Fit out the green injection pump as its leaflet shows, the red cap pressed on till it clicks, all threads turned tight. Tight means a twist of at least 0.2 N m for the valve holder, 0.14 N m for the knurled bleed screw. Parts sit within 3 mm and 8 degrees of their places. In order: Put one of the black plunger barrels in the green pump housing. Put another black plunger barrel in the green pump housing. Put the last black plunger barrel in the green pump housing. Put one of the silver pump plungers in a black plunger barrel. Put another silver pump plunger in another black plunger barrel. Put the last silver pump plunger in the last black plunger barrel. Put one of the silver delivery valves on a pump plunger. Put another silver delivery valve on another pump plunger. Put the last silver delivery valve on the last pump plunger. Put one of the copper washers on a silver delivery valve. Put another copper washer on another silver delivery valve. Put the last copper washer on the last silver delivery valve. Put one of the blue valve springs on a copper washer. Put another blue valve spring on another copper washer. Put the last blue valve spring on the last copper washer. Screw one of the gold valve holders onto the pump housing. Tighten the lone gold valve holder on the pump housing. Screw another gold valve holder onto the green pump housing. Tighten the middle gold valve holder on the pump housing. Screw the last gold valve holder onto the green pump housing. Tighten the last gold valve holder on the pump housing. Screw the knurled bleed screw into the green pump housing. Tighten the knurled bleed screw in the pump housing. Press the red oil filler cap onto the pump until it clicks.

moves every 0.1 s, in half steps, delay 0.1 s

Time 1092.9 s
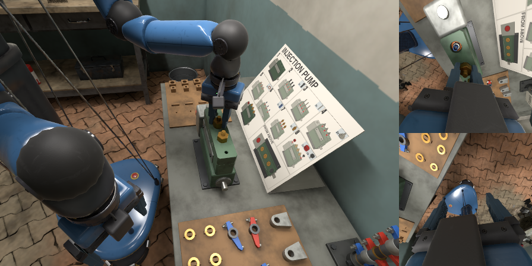C548 R466604281500600500445500417094e402568323 L516605355500600500582500443027e451555401

L498500499500610500500
L497500501500610500500
L497500501500610500500
L497500501500610500500
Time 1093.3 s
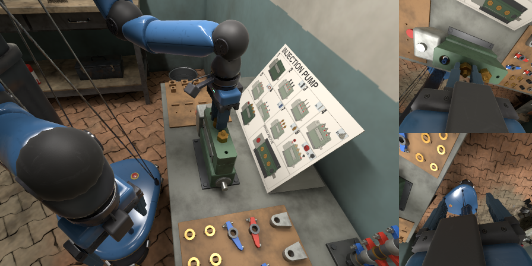C548 R466605280500600500445500417094e402568323 L516605355500600500512500401027e451555401

L497500501500610500500
L497500501500610500500
L497500501500610500500
L497500503500610500500
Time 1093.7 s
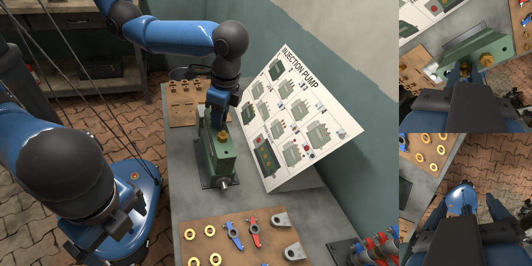C548 R466605280500600500445500417094e402568323 L516605355500600500427500432027e451555401

L497500503500610500500
L497500503500610500500
L497500503500610500500
L499500504500610500500
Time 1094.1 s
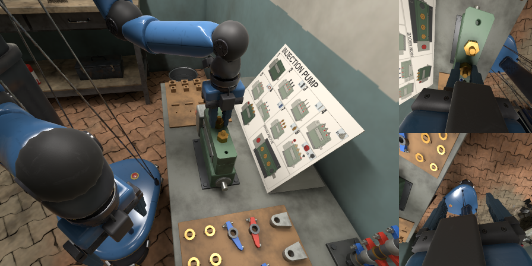C548 R466605280500600500445500417094e402568323 L516605355500600500400500498027e451555401

L499500504500610500500
L499500504500610500500
L499500504500610500500
L499500504500610500500
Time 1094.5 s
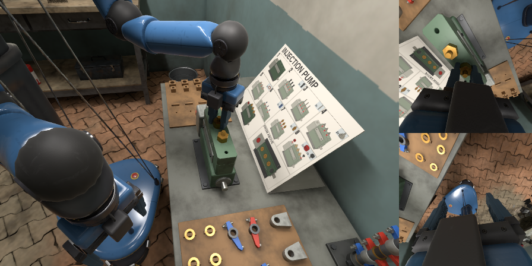C548 R466605280500600500445500417094e402568323 L516605355500600500431500573027e451555401

L501500503500610500500
L501500503500612500500
L501500503500604500500
L501500503500592500500
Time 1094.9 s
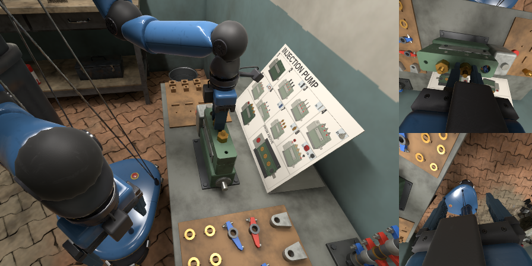C548 R466604281500600500445500417094e402568323 L516605355500600500507500600027e451555401

L501500503500566500500
L501500503500530500500
L500500500500508500500
hold
